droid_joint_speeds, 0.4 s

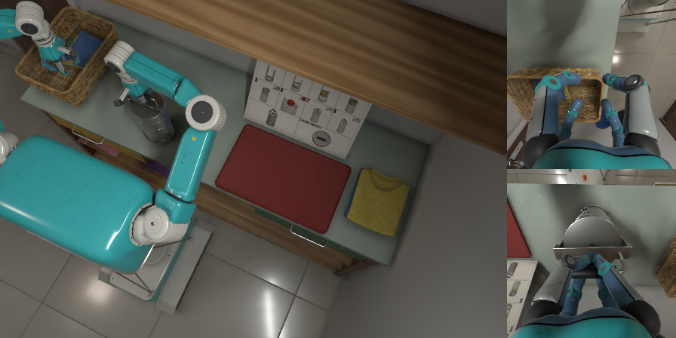R joints 112 29 -73 89 110 -93 40, 399 11 245, 1 -1 -100, 71 70 0, 0, tips 0 -5 123, 4 0 127, 0 5 127, -5 0 124. L joints 114 81 -85 113 -61 95 -79, 387 287 282, -1 1 -100, -71 -71 0, 46, tips 0 30 123, 29 0 123, 0 -29 123, -30 0 123. Torso joints 379. Base. Camera -44 -583 1330, 31 14 -94, 40 -92 0

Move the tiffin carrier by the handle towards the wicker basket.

[-0.03, 0.00, -0.02, 0.04, -0.03, 0.03, 0.02, 1.00, 0.000, 0.000, 0.000, 0.000, 0.000, 0.000, 0.000, 0.000, 0.000, 0.002, 0.000, 0.000, 0.00, 0.00, 0.00, 0.00, 0.00, 0.00, 0.00, 0.63, 0.000, 0.000, 0.000, 0.000, 0.000, 0.000, 0.000, 0.000, 0.000, 0.000, 0.000, 0.000, 0.000, 0.000, 0.000, 0.000]
